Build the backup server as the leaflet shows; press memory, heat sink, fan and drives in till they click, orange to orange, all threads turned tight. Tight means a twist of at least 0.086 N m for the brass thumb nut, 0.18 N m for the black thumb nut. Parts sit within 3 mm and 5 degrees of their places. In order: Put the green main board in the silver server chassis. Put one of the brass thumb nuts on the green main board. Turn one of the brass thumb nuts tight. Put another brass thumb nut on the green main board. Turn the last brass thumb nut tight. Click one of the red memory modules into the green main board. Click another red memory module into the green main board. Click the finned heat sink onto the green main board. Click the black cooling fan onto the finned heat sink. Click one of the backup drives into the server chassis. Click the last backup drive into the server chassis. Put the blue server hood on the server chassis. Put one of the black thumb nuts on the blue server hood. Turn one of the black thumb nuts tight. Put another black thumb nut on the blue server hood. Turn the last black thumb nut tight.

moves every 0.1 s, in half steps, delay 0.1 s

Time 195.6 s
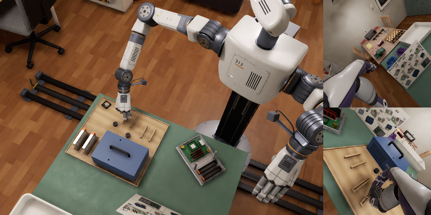C559 R471857451499600500511500401034t515522624i524570626m506571625r490542556l478541551e495764535 L585724322500600500562500578096t515512623i521394624m504394625r487393622l472396602e669722335

R607490445501424497500e499550472
R606492446501424497500
R606494443500422500500
R607496445500424500500
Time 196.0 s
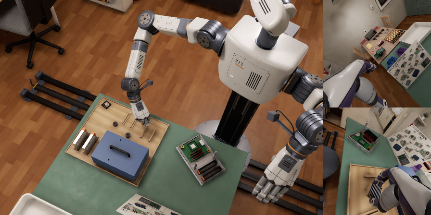C559 R493855441500600500561500421034t515522624i524570626m506571625r490542556l478541551e495775528 L585724322500600500562500578096t515512623i521394624m504394625r487393622l472396602e669722335

R606496443502424499500
R609498444502424499500
R609498444500424500500
R606502446500424500500
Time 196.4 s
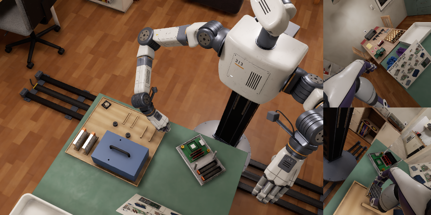C559 R516855430499600500593501465034t515522624i524570626m506571625r490542556l478541551e495790511 L585724322500600500562500578096t515512623i521394624m504394625r487393622l472396602e669722335

R607504445501422497500
R606508446502424499500
R602514448502428499500
R594520451500434500500
